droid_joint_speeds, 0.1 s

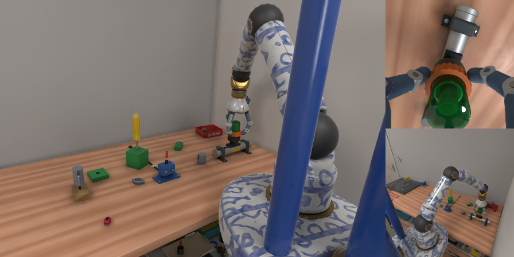R joints -3 38 -19 92 15 51 155, 562 -91 110, 1 0 -100, -100 -7 -1, 52, tips 0 -35 146, 28 17 145, -30 16 146. Torso joints 580. Base. Camera -394 461 506, 88 -33 -34, -34 -94 4

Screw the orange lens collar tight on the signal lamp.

[0.02, 0.03, 0.02, -0.06, 0.00, 0.06, -0.05, 0.74, 0.000, -0.030, 0.014, 0.038, 0.012, 0.015, -0.032, 0.032, 0.020, 0.000, 0.000, 0.000, 0.00]
